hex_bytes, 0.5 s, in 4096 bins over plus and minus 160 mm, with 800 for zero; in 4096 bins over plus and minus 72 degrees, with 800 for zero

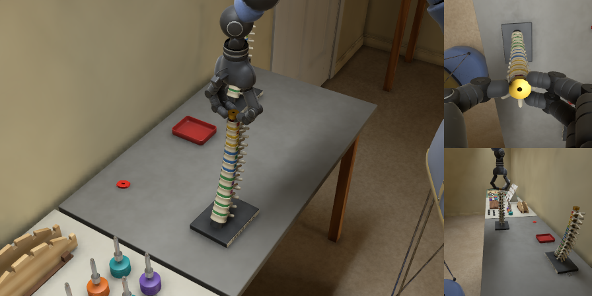R 32 832 1171, -1 100 0, -74 -1 67, 20, tips 0 -22 158, 15 20 159, -15 20 160. Base. Camera 1183, 0 62 78, 100 0 0

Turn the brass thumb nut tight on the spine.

80D80F8037F4802DF6FAC8008227EE8007E27F88007E27F7800800800
